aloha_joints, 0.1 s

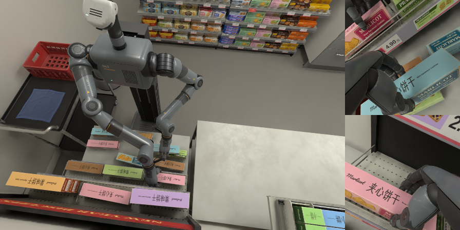R joints 79 -8 -96 51 53 -47 98, 569 280 216, -14 28 -95, 99 7 -12, 46, tips 17 14 123, 26 76 125, 6 76 124, -15 77 121. L joints -26 40 -24 126 5 -59 43, 373 259 134, -12 -6 -99, -99 -8 13, 46, tips 17 -15 123, 26 -77 124, 6 -77 125, -15 -77 121. Torso joints 774. Base. Camera 662 366 1254, -44 -7 -89, -18 98 1
[-0.453, 0.707, -0.415, 2.200, 0.095, -1.023, 0.754, 0.47, 0.017, -0.015, 0.123, 0.026, -0.077, 0.124, 0.006, -0.077, 0.125, -0.015, -0.077, 0.121, 1.376, -0.134, -1.683, 0.892, 0.929, -0.817, 1.707, 0.48, 0.017, 0.014, 0.123, 0.026, 0.076, 0.125, 0.006, 0.076, 0.124, -0.015, 0.077, 0.121, 0.774, 0.000, 0.000, 0.000]

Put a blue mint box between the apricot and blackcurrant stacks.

[-0.453, 0.706, -0.416, 2.199, 0.095, -1.022, 0.755, 0.32, 0.019, -0.031, 0.121, 0.025, -0.069, 0.123, 0.006, -0.071, 0.123, -0.015, -0.075, 0.120, 1.350, -0.160, -1.713, 0.848, 0.920, -0.783, 1.716, 0.32, 0.018, 0.030, 0.121, 0.025, 0.067, 0.123, 0.006, 0.070, 0.123, -0.015, 0.075, 0.120, 0.775, 0.000, 0.000, 0.000]
